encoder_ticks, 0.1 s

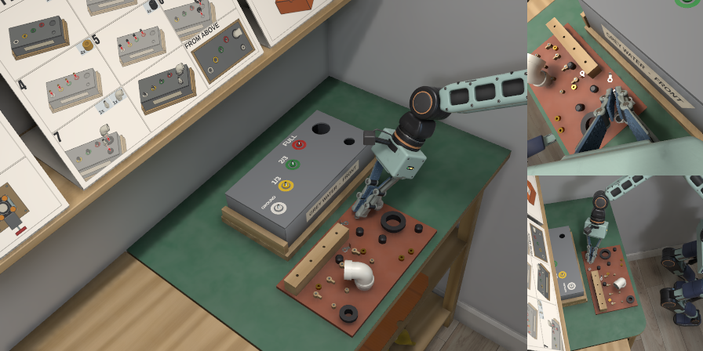R joints 23 48 41 86 3 46 -79, 611 182 836, 7 53 -85, 99 -14 0, 5. Torso joints 229. Base. Camera -103 726 1871, 64 -28 -71, -49 -87 -10
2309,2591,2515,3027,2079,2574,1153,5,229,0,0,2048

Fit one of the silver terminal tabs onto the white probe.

2310,2587,2517,3026,2080,2578,1155,0,229,0,0,2048
